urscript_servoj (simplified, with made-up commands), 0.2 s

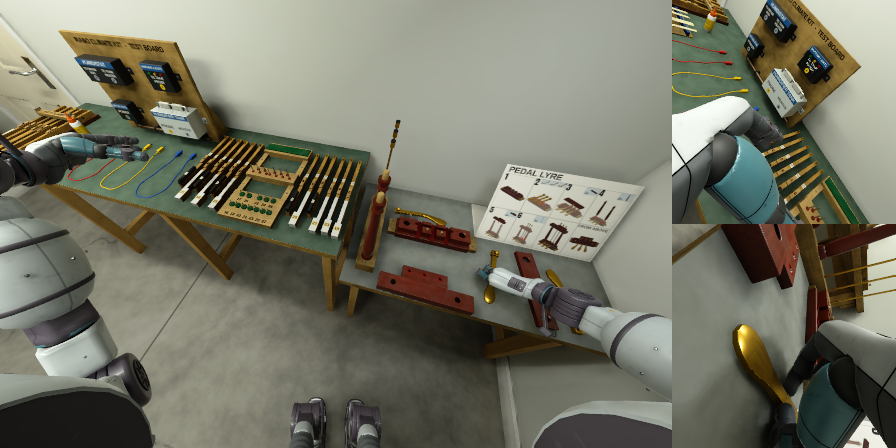R joints -4 71 -21 93 -11 11 17, 517 -562 6, 59 -24 -77, 44 89 7, 2, tips 25 40 132, 27 71 135, 9 54 83. L joints 25 28 39 119 54 -85 66, 613 516 452, 58 -70 -42, -67 -70 24, 119, tips 21 13 152, 30 -130 154, 6 -130 154. Torso joints 524. Base. Camera 155 3 789, 59 2 -81, 3 -100 0
right: servoj([-0.0648, 1.2452, -0.3644, 1.6233, -0.2002, 0.1946, 0.3053])
right: rq_move(250)
right: set_thumb([0.025, 0.040, 0.132])
right: set_index([0.027, 0.071, 0.135])
right: set_middle([0.009, 0.054, 0.083])
left: servoj([0.4365, 0.4850, 0.6734, 2.0810, 0.9349, -1.4836, 1.1506])
left: rq_move(0)
left: set_thumb([0.021, 0.013, 0.152])
left: set_index([0.030, -0.130, 0.154])
left: set_middle([0.006, -0.130, 0.154])
set_torso([0.524])
set_base([0.000, 0.000, 0.0000])

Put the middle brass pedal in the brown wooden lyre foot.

right: servoj([-0.1305, 1.2232, -0.2810, 1.6413, -0.2013, 0.1880, 0.2598])
right: rq_move(255)
right: set_thumb([0.026, 0.052, 0.127])
right: set_index([0.030, 0.056, 0.127])
right: set_middle([0.009, 0.054, 0.080])
left: servoj([0.4363, 0.4852, 0.6754, 2.0821, 0.9365, -1.4843, 1.1507])
set_base([0.000, 0.000, -0.0001])
